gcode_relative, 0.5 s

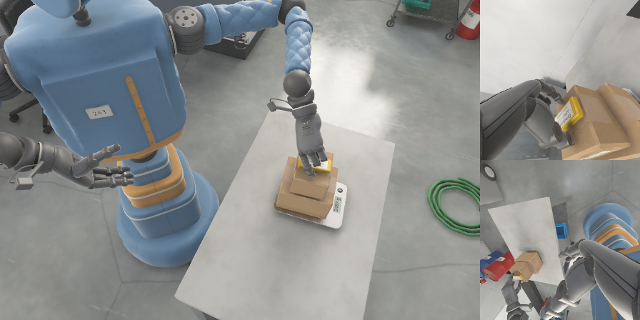R 400 -12 352, 3 100 -6, 3 -6 -100, 96, tips 17 -13 122, 29 102 125, 6 107 125, -18 107 121. L 485 467 217, 30 37 -88, -88 47 -10, 41, tips 16 -5 124, 27 -83 125, 6 -43 71, -13 -41 63. Camera 864 92 940, -53 21 -82, 37 93 0

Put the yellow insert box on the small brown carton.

T2 G91 G1 X-1.9 Y1.9 Z18.4 A0.0 B0.0 C0.0 S68.4
T2 M100 (thumb) 0.8 17.8 -2.2
T2 M100 (index) 1.2 -16.5 0.1
T2 M100 (middle) 0.0 -0.1 1.0
T2 M100 (ring) 0.1 0.2 1.1
